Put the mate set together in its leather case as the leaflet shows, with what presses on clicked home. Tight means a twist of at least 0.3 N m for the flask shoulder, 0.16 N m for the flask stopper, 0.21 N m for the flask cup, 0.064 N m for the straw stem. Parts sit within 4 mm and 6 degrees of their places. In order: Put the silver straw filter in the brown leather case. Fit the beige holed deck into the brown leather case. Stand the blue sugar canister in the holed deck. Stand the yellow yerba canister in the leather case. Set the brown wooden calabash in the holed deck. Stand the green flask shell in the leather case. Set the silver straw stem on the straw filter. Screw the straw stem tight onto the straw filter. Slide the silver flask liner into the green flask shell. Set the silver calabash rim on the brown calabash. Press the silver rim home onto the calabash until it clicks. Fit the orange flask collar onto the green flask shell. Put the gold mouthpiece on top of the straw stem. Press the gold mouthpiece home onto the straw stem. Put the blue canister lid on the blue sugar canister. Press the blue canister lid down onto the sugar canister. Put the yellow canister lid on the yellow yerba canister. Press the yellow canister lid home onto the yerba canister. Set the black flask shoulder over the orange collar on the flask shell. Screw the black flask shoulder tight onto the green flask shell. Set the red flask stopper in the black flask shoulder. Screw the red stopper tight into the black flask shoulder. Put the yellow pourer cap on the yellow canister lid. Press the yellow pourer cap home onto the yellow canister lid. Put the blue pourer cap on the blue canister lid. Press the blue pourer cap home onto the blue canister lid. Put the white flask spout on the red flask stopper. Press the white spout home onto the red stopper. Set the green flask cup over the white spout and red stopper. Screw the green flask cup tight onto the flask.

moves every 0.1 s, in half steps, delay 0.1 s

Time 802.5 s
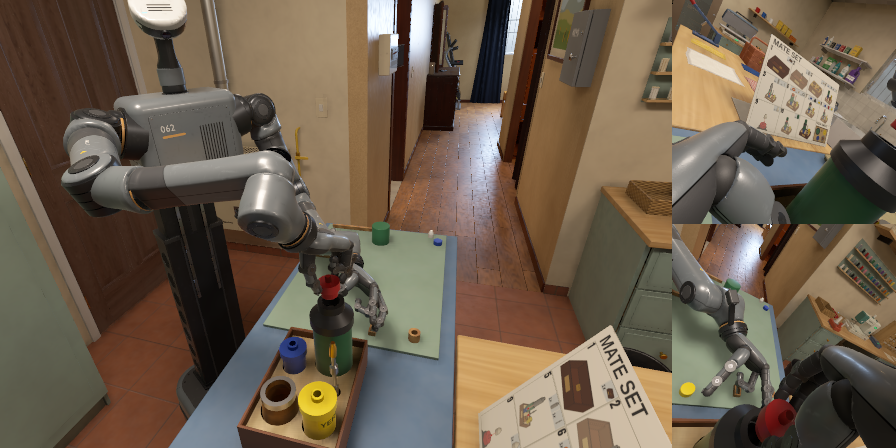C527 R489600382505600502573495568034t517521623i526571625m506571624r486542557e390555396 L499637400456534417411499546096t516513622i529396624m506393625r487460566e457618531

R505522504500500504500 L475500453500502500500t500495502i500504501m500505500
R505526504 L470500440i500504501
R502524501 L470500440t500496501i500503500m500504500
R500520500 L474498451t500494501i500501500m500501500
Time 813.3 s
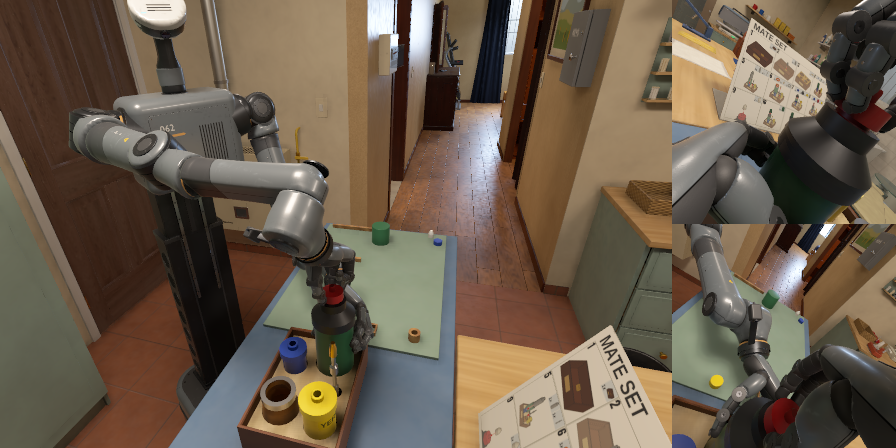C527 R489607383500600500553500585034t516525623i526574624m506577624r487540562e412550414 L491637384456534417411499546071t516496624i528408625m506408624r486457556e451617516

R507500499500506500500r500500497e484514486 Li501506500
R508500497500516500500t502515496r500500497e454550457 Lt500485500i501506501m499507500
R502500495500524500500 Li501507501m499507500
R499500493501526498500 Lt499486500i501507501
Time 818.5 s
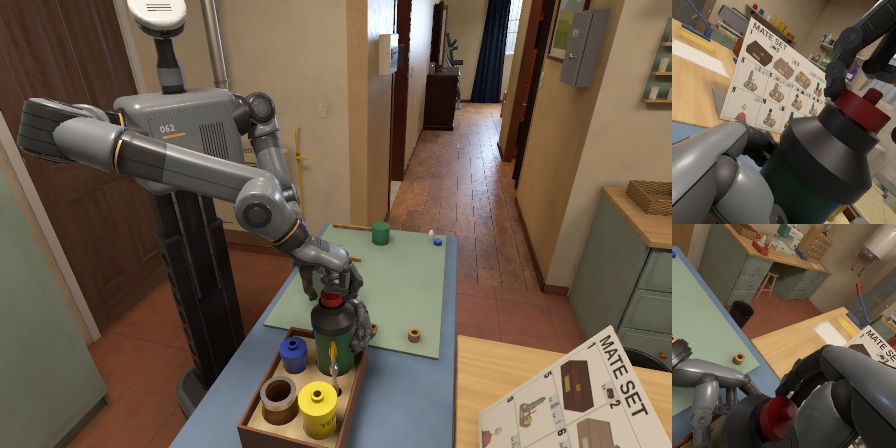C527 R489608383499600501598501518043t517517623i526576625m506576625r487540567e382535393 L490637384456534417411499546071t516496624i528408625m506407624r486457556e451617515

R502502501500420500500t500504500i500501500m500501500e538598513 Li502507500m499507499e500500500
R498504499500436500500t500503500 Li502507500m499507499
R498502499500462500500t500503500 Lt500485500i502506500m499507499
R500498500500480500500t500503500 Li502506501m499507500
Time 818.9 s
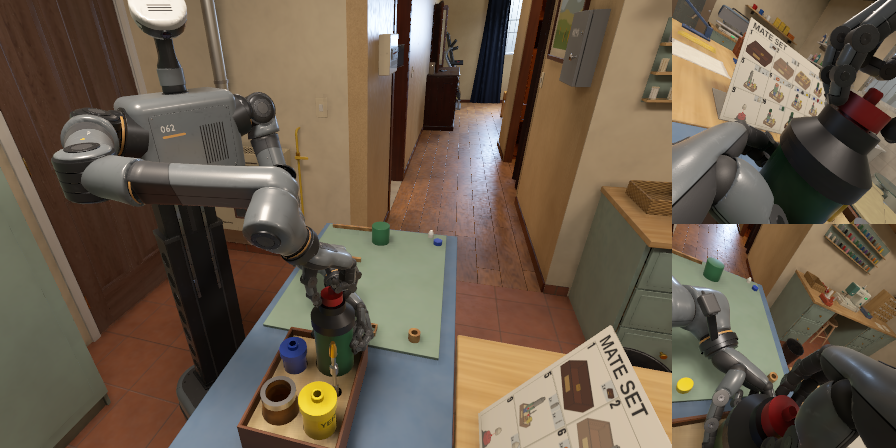C527 R489608383499600501580500560040t517521623i526577625m506578625r487540567e390549396 L490637384456534417411498546071t516496624i528408625m506408624r486457556e451617515

R500496500500486500500t500504500 Li502506501m499507500
R500498500500486500500 Li502507501m499507500
R502498501500484500500t500503500 Li502507501m499508500
R502498501500484500500t500502500i500498500m500498500 Li502507501m499507500
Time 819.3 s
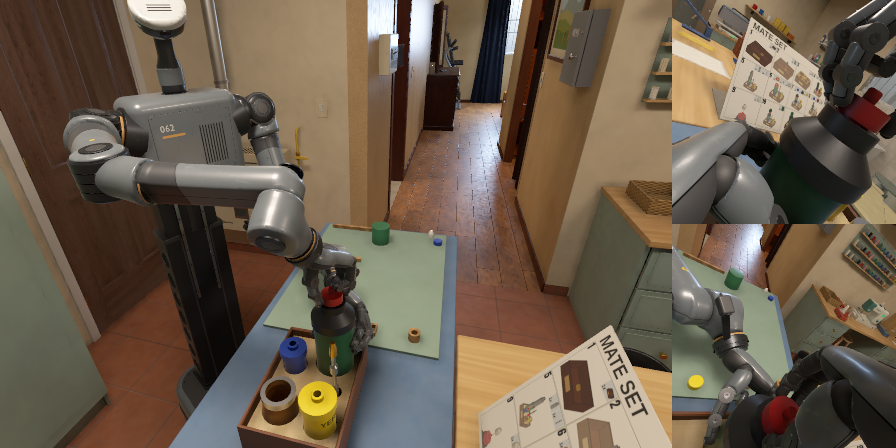C527 R489608383499600501573500569038t517524623i526578625m506578625r487540567e395550399 L490637384456534417411499546071t517496624i528407625m506407624r486457556e451617515

R502498501498486499500t500507499i500495500m500495499r500500498 Li502507501m499507500
R502498501498486499500t501514497i499493499m500492498r500500497 Li502507500m499507500
R502498501500486500500t501514496r500500497 Li502507500m499507500
R502498501500486500500t500512497r500500497 Li502507501m499508500
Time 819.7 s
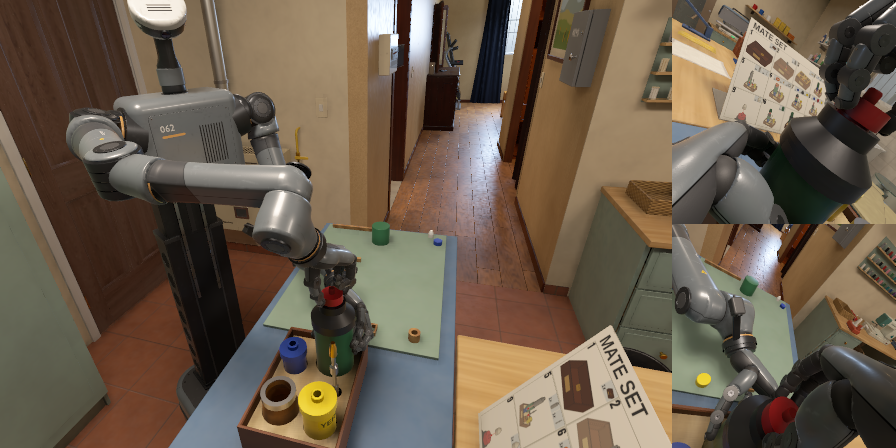C527 R489607383500600501565500576034t517525623i526575624m506577625r487540564e400550402 L490637384456534417411499546071t517496624i528407625m506407624r486457556e451617515

R502498501500484500500t500510498r500500497 Lt499485500i502507501m499507500
R507490503498482499500r500500497e542502539 Li502507501m499507500
R506490505496484498500t500512498r500500497e535514538 Li502507500m499507499e501498498
R496498505500488500500t500514496i500495499m500493498r500500497e531516534 Li502507500m499508499
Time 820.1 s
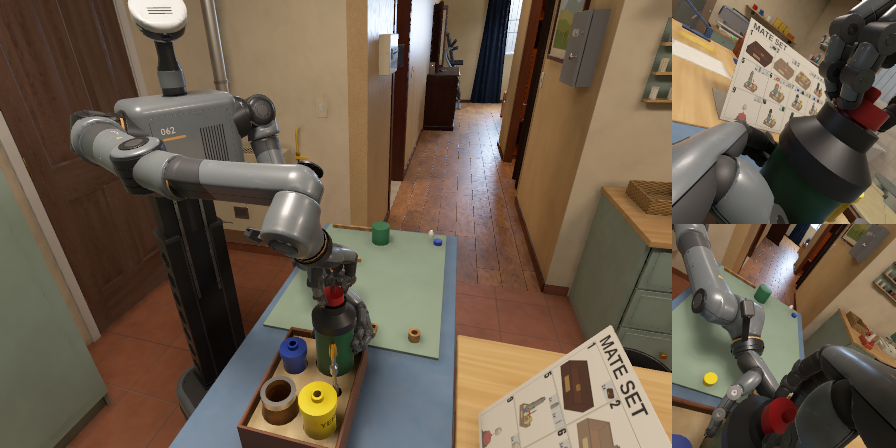C527 R491607383501600499555500584035t517524624i526574624m506576625r487540560e407552410 L491637384456534416411498546071t517495624i528407625m506407624r486457556e450618515

R492504503t501516496i500494499m500492498e530496531 Li502507501m499507500
R494504504501498503500r500501498e522484525 Li502506501m499507500e503502499
Re511488514 Li502506501m499507500
Rr500501499 Li502506501m499507500
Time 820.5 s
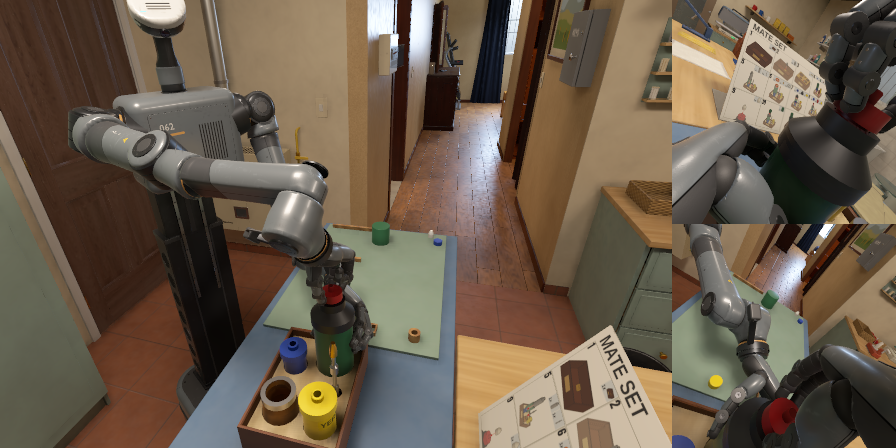C527 R489607384500600500553500585034t517524623i526574624m506576624r487541557e412550415 L490637384457534416411499546071t516496624i528408625m506407624r486457556e451617516

Li502506501m499507500
Rr500501499 Li502506500m499507500
R503500499500504500500e492510488 Li502506500m499507500
R506500496500512500500e459544459 Li502506500m498507500
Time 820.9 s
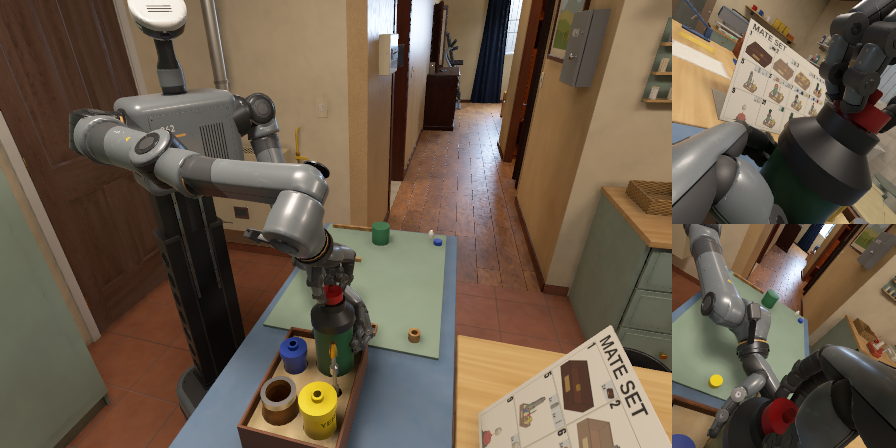C527 R490607383500600500553500585034t517524623i526574624m506576624r487542556e411551414 L490637384457534416411499546071t516496624i528408625m506407624r486457556e451617516

R504502495500520500500 Li502506501m498507500
R500502496500524500500 Li502507501m498508500
R499500497500524500500 Li502507501m498508500
R500500500500524500500 L500502500t499486500i502507501m498508500
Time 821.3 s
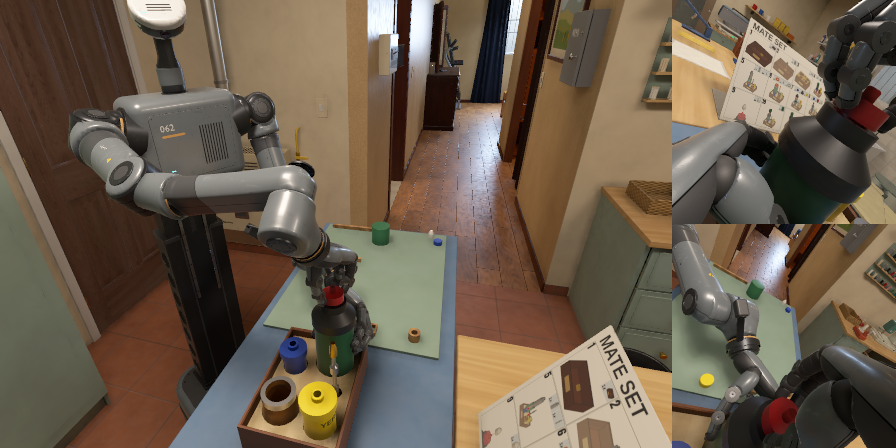C527 R490607383500600500567500575034t517524623i526574624m506576624r486542556e400562405 L490637384456534417411499546071t516495624i528407625m506407624r486457556e451617515

R502500501500524500500t501513497i500496500m500494499r500501500 Li502507500m498508499
R501500498500524500500t501511498i500497500m500495499 Li502507500m498508499
R500500496500524500500 Li502507500m498508499
R499502497500532500500 Li502507501m498508500
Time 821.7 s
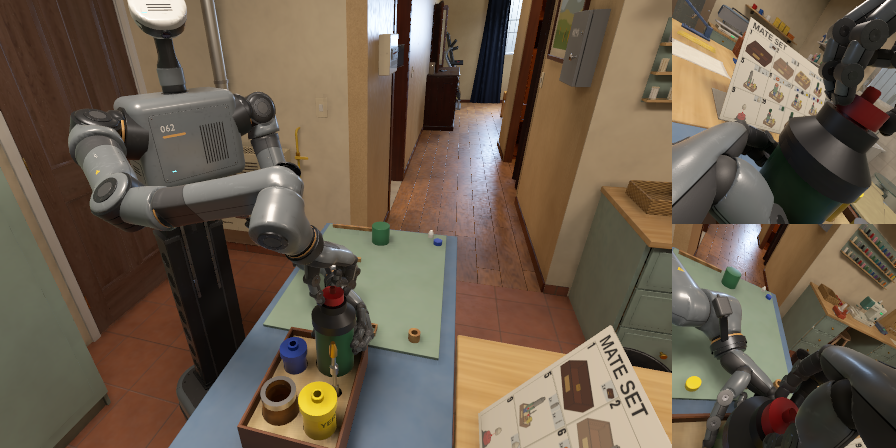C527 R490607383500600501579500561035t517524624i526574625m506576624r486543556e393567402 L490637384456534417411499546071t517495624i528407625m506407624r486457556e451617515

R498506499499564502500 Li502507501m498508500
R495508502499594502500 Li502507501m498508500
R495510502499606502500t501513497i500496499m500494499 Li502508501m498508500
R496512500498608504500t501514496i500494499m500492498e472546509 Li502507501m498508500
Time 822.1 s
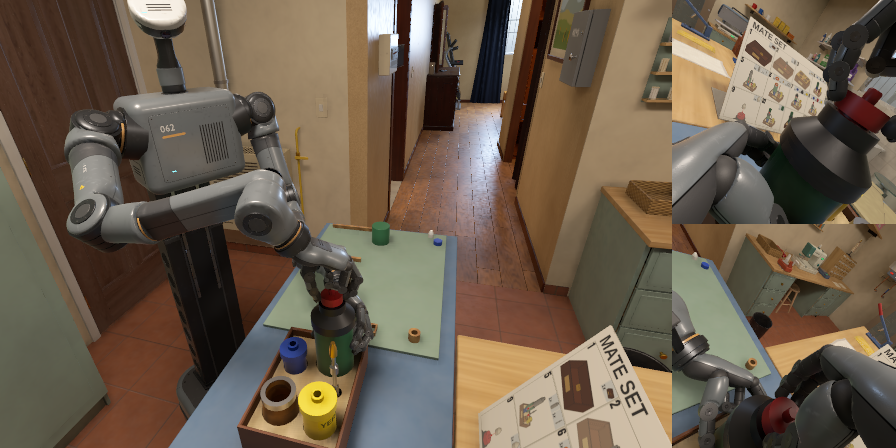C527 R489607383499600501600501503035t517525624i526575624m506577624r486543556e381577399 L490637384456534417411499546071t516495624i528407625m506407624r486457556e451617515

R498512499498608504500t502515496m500491498 Li502507501m498508500
R500512500498608504500 Li503507500m498508499
R501510498498610504500 Li503507500m498508499
R501510498498610504500i500493499 Li503507500m498507499
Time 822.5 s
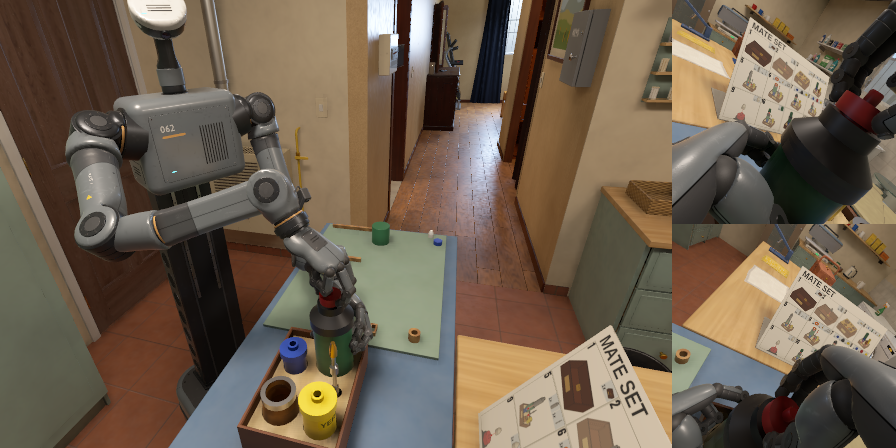C527 R489607384500600502570501429034t517525623i526575624m506577624r486543556e385584404 L490637384456534417411499546071t516496624i528408625m506407624r486457556e451617515

R501510498498608505500e575482543 Lt499485500i503506501m498507500
R501510498498608505500t500510497i500495499m500494499e583464544 Li503506501m498507500
R499510497498610505500t500503499i500499500m500498500e587442542 Li503506501m498507500
R498508495500600504500t500499500i500501500m500501500e580436545 Li503507501m498507500
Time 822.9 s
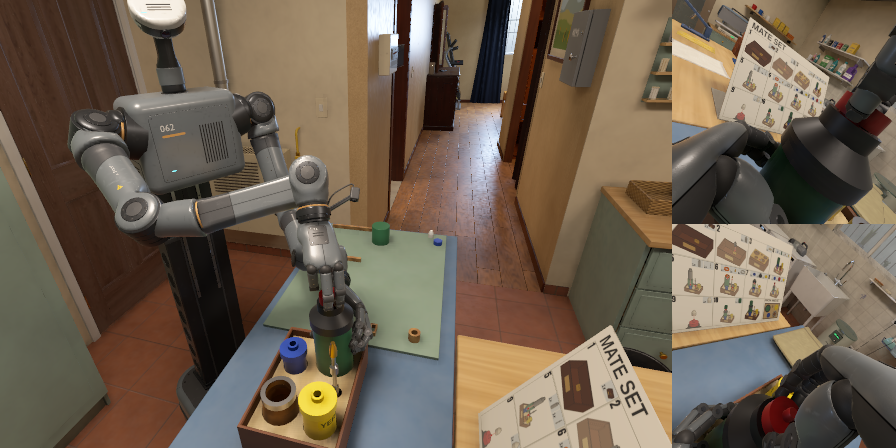C527 R490608383500600501496501400035t517524623i526575624m506576624r486543556e402576413 L490637384456534417411499546071t516496624i528408625m506407624r486457556e451617515

R495506491500560504500i500502500m500502500 Li503506501m498507500
R494504493498510504500t500499500i500502500m500503500 Li503506501m498507500
R496500498500452500500t500499500i500503500m500503500e456514456 Li503507500m498507499
R497502501502410501500t500494500i501506500m500506500r500499502 Li503507500m498507499
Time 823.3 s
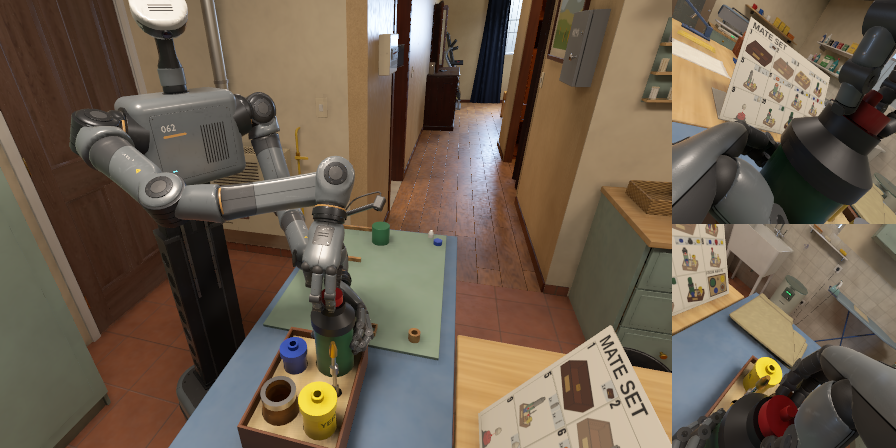C527 R491608383500600501486500401041t518520624i526578624m506579624r486543556e404573413 L491637384456534417411498546071t516496624i528408625m506407624r486457556e451617515

R493502501502394501500t499489500i501507500m500507500r500498506 Li503507500m498507499
R496502500502392501500i500504500m500504500r500497507e408512436 Li503507501m498507500
R497500501502390501500t500495500m500500501r500498506 Li503507501m498507500
R497500501503390499500t500499500r500499504 Li503507501m498507500
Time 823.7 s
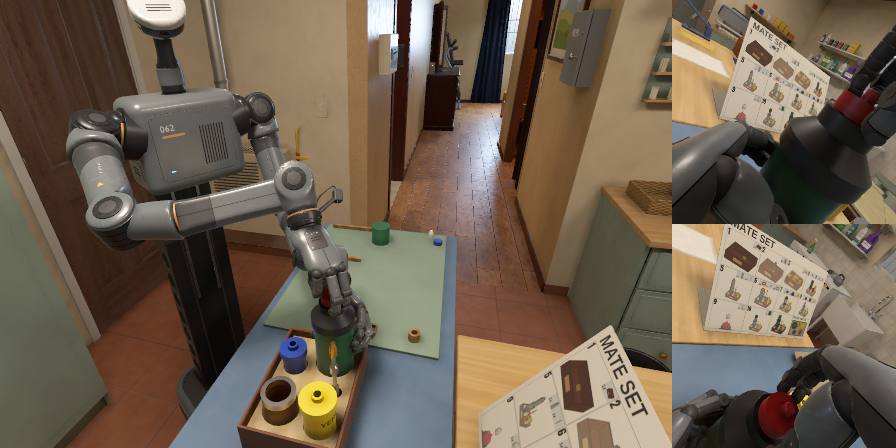C527 R489609383498600501562502421057t517510624i527583624m506585624r487540564e385576400 L490637384456534417411498546072t516495624i528407625m506407624r486457556e451617515

R498498499503390499500m500498500r500500503 Li503507501m498508500
R497498497503392499500t500504500i500496501m500497500 Li503507501m498508500
R501496498503394499500t500505500i500499501m500495500 Li503507501m498508500
R503498499503398499500t500505500i500499500m500499500e515458491 Li503507501m498507500
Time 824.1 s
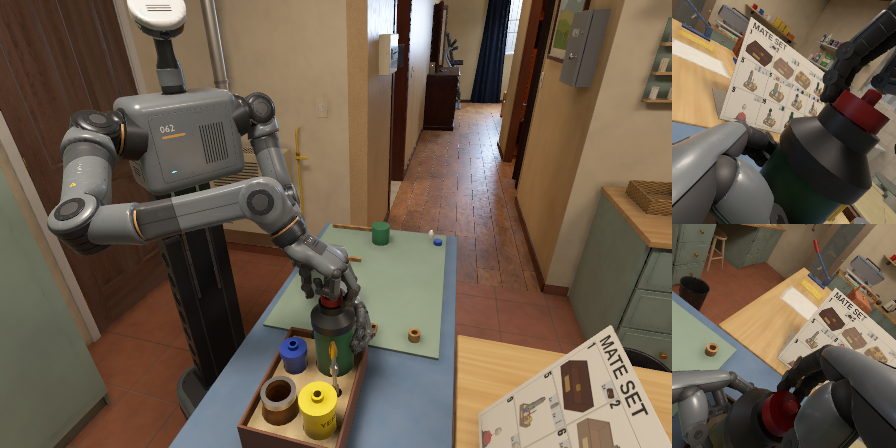C527 R488609383498600501598502481054t517512624i527583625m506582625r487540566e378574396 L490637384456534417411499546071t516496624i528407625m506407624r486457556e451617515

R503498497503400499500t500504500m500501500 Li503507500m498507499
R502498496503402499500t500504500 Li503507500m498507499
R504498502502420496500 Li503507500m498507499
R503496503502444496500t500503500 Li503507501m498507500
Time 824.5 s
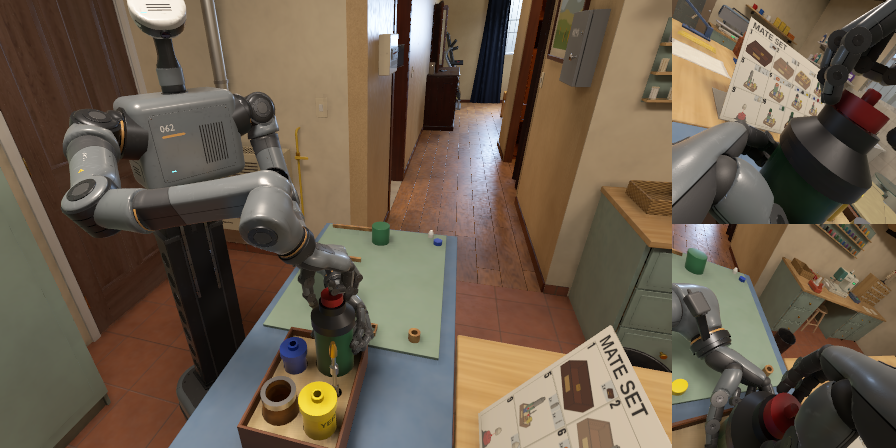C527 R489608382499600501582500557048t517518624i527583624m506582625r487540566e390564398 L490637384456534417411498546071t516496624i528408625m506407624r486457556e451617515

R501498503500458500500t500503500 Li503506501m498507500
R502498501500462500500t500503500 Li503507501m498507500
R503496497498462499500t500503500 Li503507501m498508500
R502496501498466499500t500503500 Li503507501m498508500
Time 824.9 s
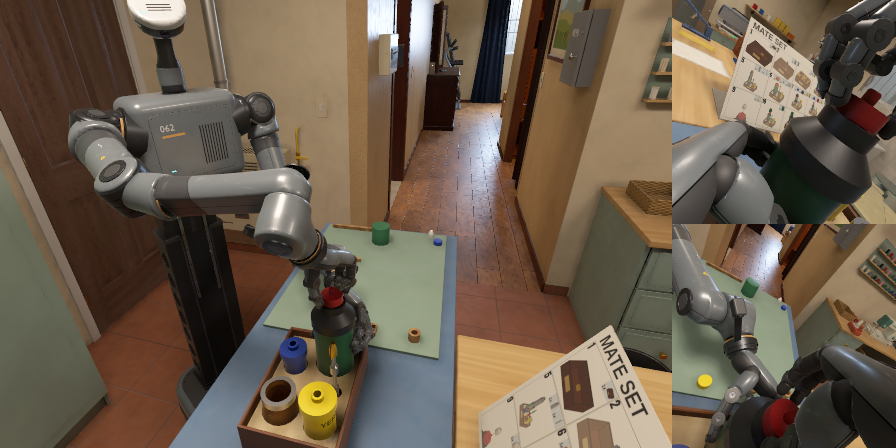C527 R490607382500600501561499580045t517521624i527583624m506582625r487540566e403556406 L490637384456534417411498546071t516495624i528407625m506407624r486457556e451617515

R499500508499480502500t500503500e549470551 Li503507501m498508500
R499500506499492502500t500502499i500498500m500498499e518492524 Li503507501m498507500
Rt500508498i500495500m500495499r500500498e504498506 Li503507501m498507500e500500500
Rt501514497i499493500m500493499r500500497 Li503507500m498507499e501494498
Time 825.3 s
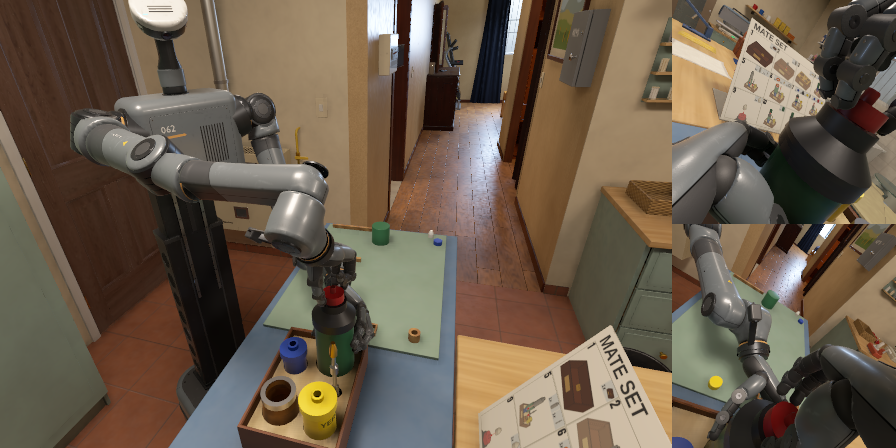C527 R490607384500600500552500585044t517521624i527582624m506581624r487540566e410552413 L491637384456534417411499546071t516495624i528407625m506407624r486457556e451618515

Rt501514497i500494500m500494499r500500497 Li503507500m498508499e501490498
Rt501514497i500494499m500494499r500500497 Li503507501m498507500e499490497
Rt501513497i500495499m500493499r500500497e491508491 Li503507501m498507500
R502500501t501513497m500492499r500500497 Li503507501m498507500e501500498
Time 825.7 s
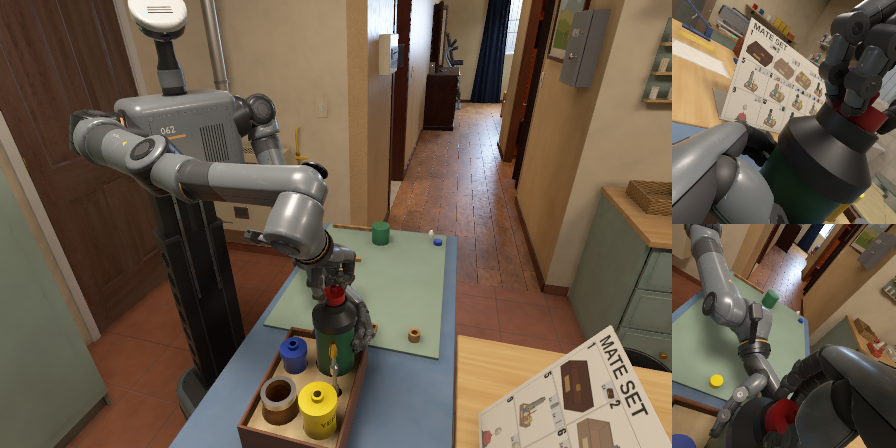C527 R490607384500600500552500585033t517526623i526573624m506578624r487540562e410553412 L491637384456534417411498546071t516495624i528407625m506407624r486457556e451619516

Rt501514497i500497500r500500497e495504498 Li503507501m498508500
R503500499500504500500t501518496i500495500m500490498 Lt499481499i503509500m498510499
R504500495500520500500t503529490i499489498m500484496r500501498 Lt500468496i502516500m498516498r500500501
R502500495500536500500t504535486i499486497m500481494 Lt501461494i501520500m498520498
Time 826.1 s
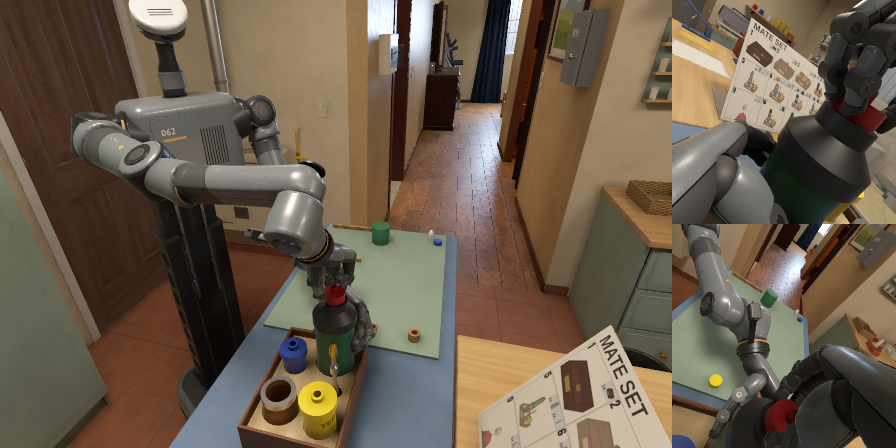C527 R490607383499600500558500582032t517527623i526573624m506578624r487541559e405557407 L491637384456534417411498546070t517494624i528407625m506407624r486457556e451619516

R498500495501542498500t504536485i499484496m500478493r500501499 Lt501461493i501522500m499522497
R500500496499544497500r500501499 Li501522500m499522497
R501500498498558499500r500501499 Li501522500m499522497r500500499
R502500501499578502500r500501499 Li501523500m499522497
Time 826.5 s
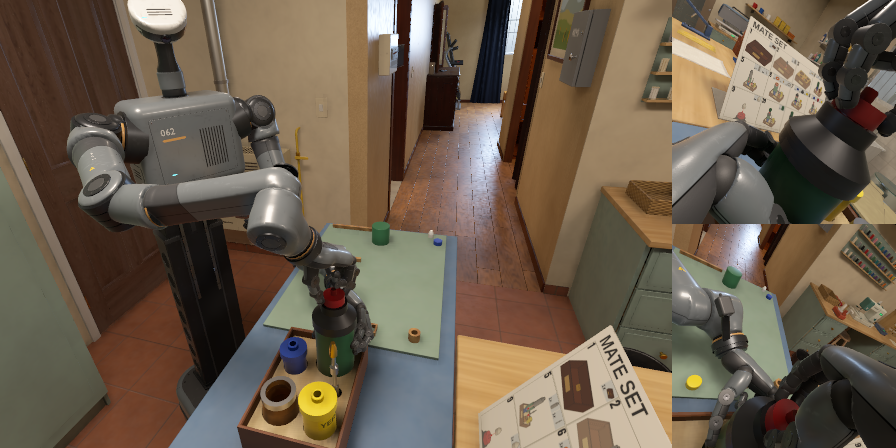C527 R489607383500600500583500555031t517527623i526572624m506577624r487542557e389566397 L490637384456534417411498546070t517493624i528407625m506407624r486457557e451619515

R500500500500588500500e427520471 Li501522500m499522497
R500500500499590497500 Li501522500m499522497
R500500500498590499500 Lt500461493i501522500m499522497
R502500501500590500500 Li501522500m499522497
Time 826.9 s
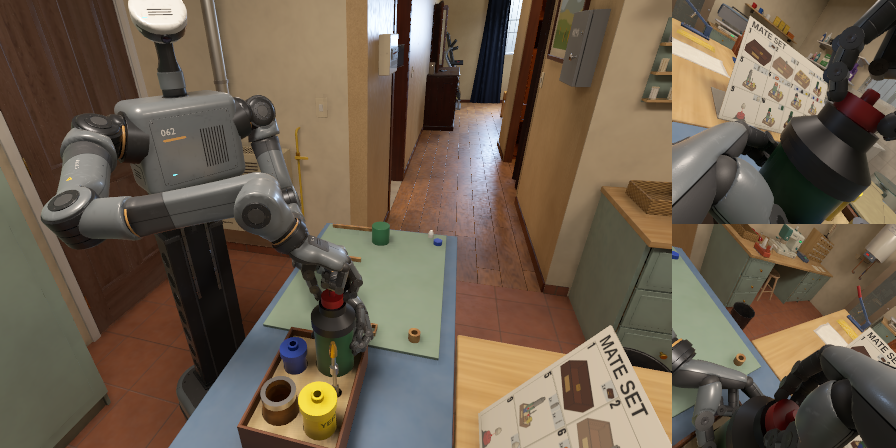C527 R489607384500600500600500491031t517527623i526572624m506577624r486543557e377570393 L490637383456534417411498546070t516494624i528407625m506407624r486457556e451619515

R504500500500590500500 Lt501461493i501522500m499522497
R503500499500590500500 Li501522500m499522497
R502500496499592502500 Li501522500m499522497
R502500495499588502500 Li501521500m499521497
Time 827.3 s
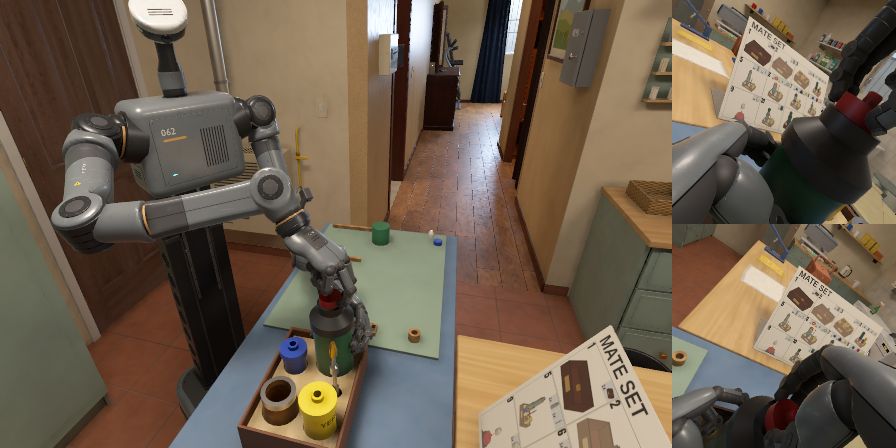C527 R490607384500600500571500430031t517527623i526572624m506577624r486543557e382574397 L490637383456534417411499546070t515494624i528408625m506408624r486457556e451619515

R503500497500560500500 Li501521499m499521497
R502500496 Li501521499m499521497
Lt503460493i501521499m498521497
Li501520500m498521497
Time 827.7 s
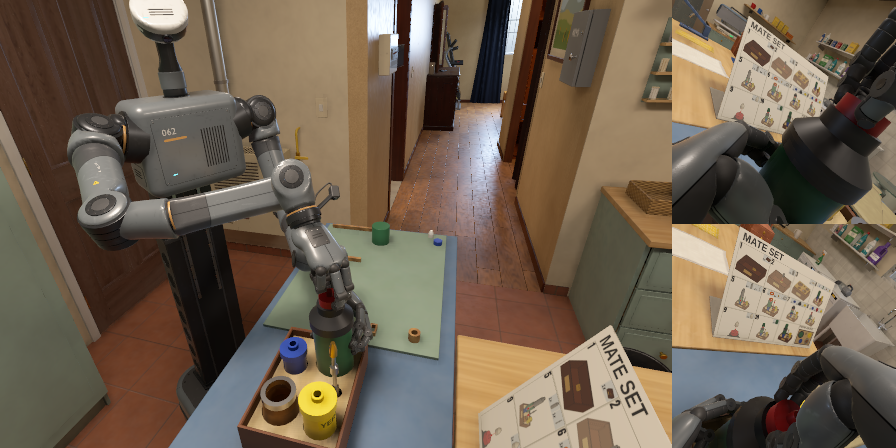C527 R491607384501600500551500414031t515527623i526571624m506578624r486543557e387574400 L490637383456534417412499547070t515494624i528408625m506408624r486457556e451619515

Li501520500m498521497
Li501521500m498521497
R501500498499504502500 Li501521500m498521497
R499500497499526502500 Li501521499m498521497
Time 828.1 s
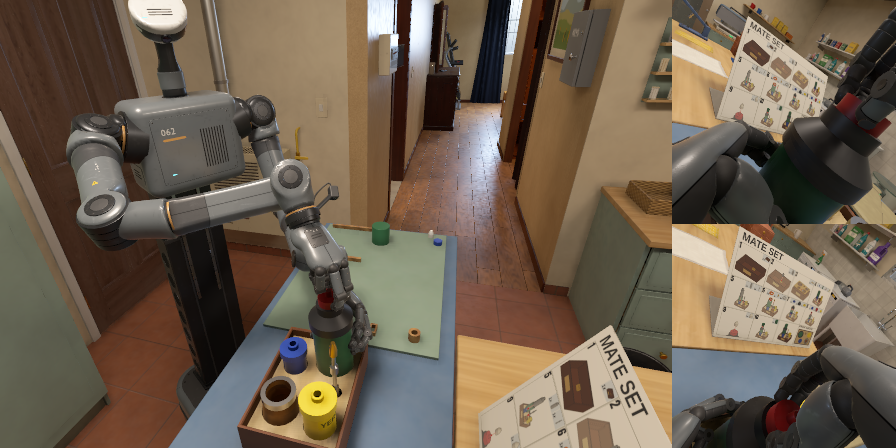C527 R490607383501600500550500413031t515527623i526571624m506578624r486543557e388574400 L490637383456534417412499547070t515494624i528408625m506408624r486457556e451619515

R498500499502550501500 Li501521499m498521497
R500500500502542501500e531492519 Li501521499m498521497
R500500500499520502500t509536485i499487497 Lt504460493i501520500m498521497
Li501519500m498521497
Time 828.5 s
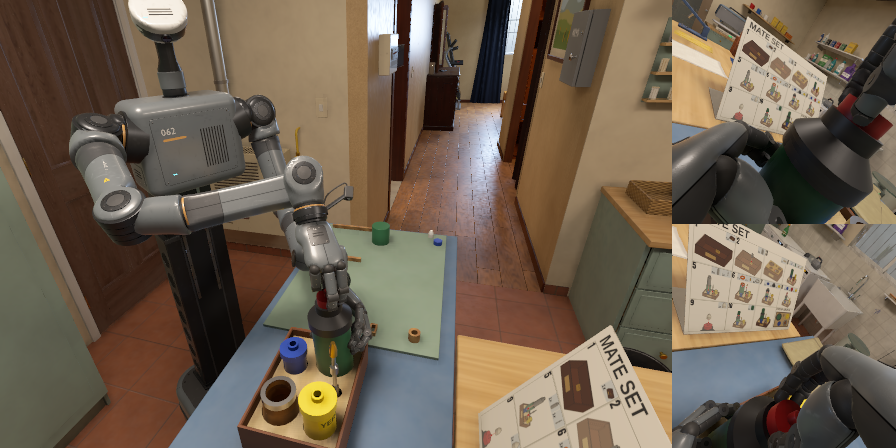C527 R491607384501600500526500404030t512527623i526570624m506578625r486543557e393573403 L490637383455534417412499547070t515495624i528409625m506408624r486457556e451619515

Li501519499m498520497
Rt510532488i499490498m500480494 Lt505459493i501519499m498520497
R499500497502496501500t504514497i500496499m500491498 Li501519499m498520497
R499500497502490501500t500499500i500501500m500500501 Li501519500m498520497
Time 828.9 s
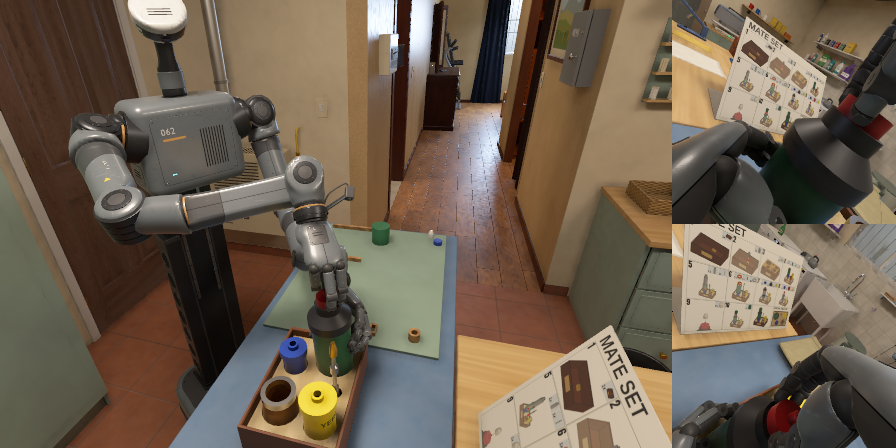C527 R490607383501600500527499404031t512527623i526570624m506578625r486543557e393573403 L490637383455534417412499547070t515495624i528409625m506408624r486457556e452619515

R499502497502492501500m500501500 Li501519500m498520497
Rt500499500i500502500m500502500 Li501519500m498520497
Rt499499499i500502500m500502499 Li501519499m498520497
Rt499497499i500504500m500504499 Li501520499m498520497
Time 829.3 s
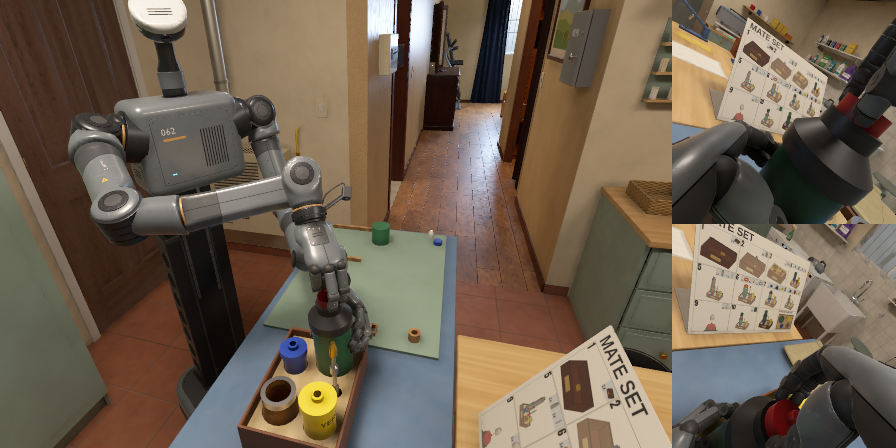C527 R490607383501600500531500405038t513523623i526574624m506580625r486543557e392574402 L490637384456534417411499546070t516495624i528409625m506408624r486457556e451619515

Rt502486500i501511501m500509500r500499505 Li501520499m498520497
R500500500500496500500t505497500i500503500m500498500r500498510 Li501520500m498520498
R500500500500468500500 Li501520500m498520497
R499500502502438501500t502501500i500500499m500495500 Li501520500m498520497
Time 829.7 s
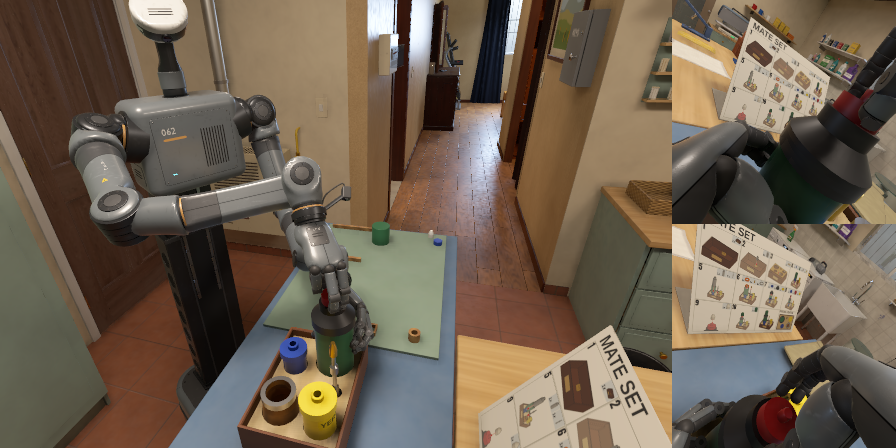C527 R490607383500600500540500408047t516517623i526579624m506582625r487540565e390574401 L491637384456534417411499546070t517495624i528408625m506408624r486457556e451619516

R499500502502448501500i500502500m500495500 Li501520500m498520497
R501500498501476498500m500495500 Li501520500m498520498
Rm500495500 Li501520500m498520497
R502500501500500500500m500495500 Li501520500m498520497
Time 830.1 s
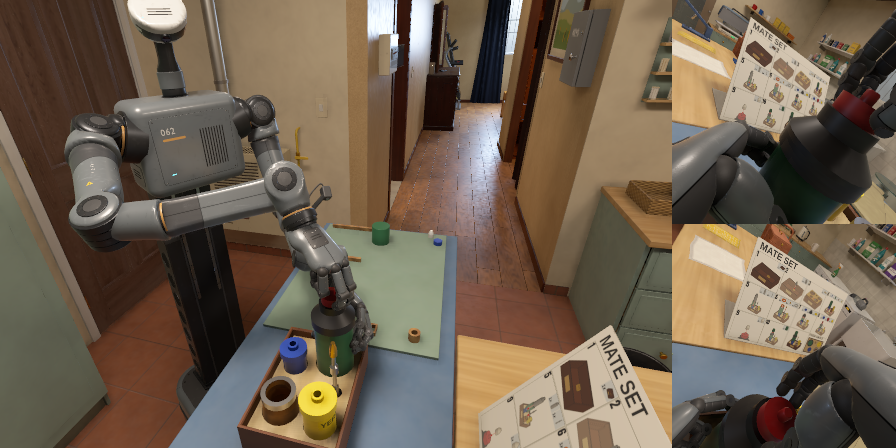C527 R490607383500600500561500421046t517516623i527581624m506576625r487541567e385574398 L490637384456534417411499546070t517495624i528408625m506408624r486457556e451619516

Rm500495500 Li501520500m498520497
R500500500500502500500m500498500 Li501520500m498520497
R500502500500532500500t501511499i500494500m500495498r500500499 Li501520500m498520497
R499500502500566500500t502526495i499487499m500489496r500500497e548496526 Li501520500m498520497
